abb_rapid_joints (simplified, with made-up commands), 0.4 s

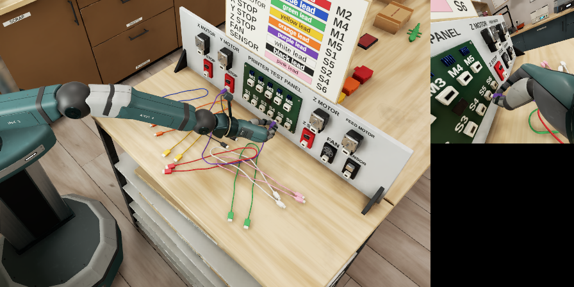R joints -52 72 43 -4 77, 578 724 77, -4 90 -43, 100 2 -6, 2, tips 15 34 124, 16 57 126, 7 45 65. Torso joints 610. Base. Camera 1052 47 1009, -46 42 -78, 68 73 -1
MoveAbsJ [-52.1,72.5,43.4,-4.0,76.8], v10, fine, tool0;
g_MoveTo 1.6;
Set_thumb [15.1,34.2,124.4];
Set_index [16.4,56.9,125.7];
Set_middle [6.7,44.9,64.9];
Set_torso [610.5];
Set_base [0.0,0.0,0.0];

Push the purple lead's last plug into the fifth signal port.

MoveAbsJ [-52.0,73.9,40.7,-2.7,76.8], v30, fine, tool0;
g_MoveTo 0.3;
Set_thumb [15.9,40.8,122.5];
Set_index [17.3,50.6,123.7];
Set_middle [6.7,44.9,65.0];
Set_base [-0.1,0.0,0.0];
